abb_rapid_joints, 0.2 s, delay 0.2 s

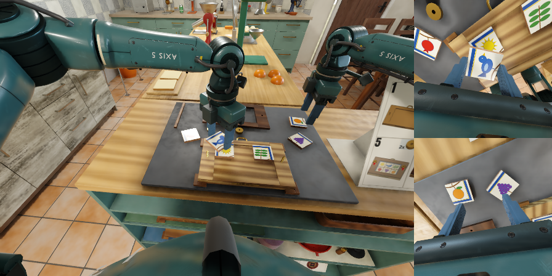R joints 103 40 -103 67 -78 90 -55, 572 -297 95, -1 1 -100, -99 16 1, 69. L joints 109 12 -103 90 -71 81 26, 439 -9 94, -1 -1 -100, -75 -67 1, 55. Torso joints 371. Base. Camera 112 5 404, 72 4 -69, 6 -100 0
T_ROB_R: MoveAbsJ [103.0,39.9,-102.6,66.9,-78.5,90.2,-54.9], vmax, fine, tool0;
T_ROB_R: g_MoveTo 68.9;
T_ROB_L: MoveAbsJ [109.0,11.8,-103.4,90.0,-70.8,80.9,26.1], vmax, fine, tool0;
T_ROB_L: g_MoveTo 54.9;
Set_torso [371.4];
Set_base [0.0,0.0,0.0];

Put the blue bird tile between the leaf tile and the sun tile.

T_ROB_R: MoveAbsJ [97.1,29.4,-102.1,44.2,-79.2,88.1,-66.8], vmax, fine, tool0;
T_ROB_L: MoveAbsJ [103.7,0.5,-99.7,77.8,-74.3,83.3,-10.1], vmax, fine, tool0;
T_ROB_L: g_MoveTo 45.1;
Set_base [-0.1,-0.1,0.0];
